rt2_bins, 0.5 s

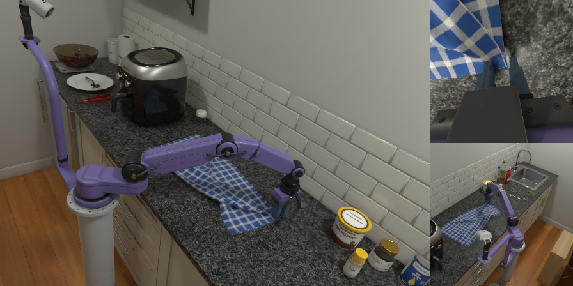R 556 -366 24, -1 0 -100, 98 -18 -1, 26. Camera -245 -765 809, 60 60 -53, 77 -62 16

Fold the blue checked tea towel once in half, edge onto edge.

0 130 128 121 128 128 128 184
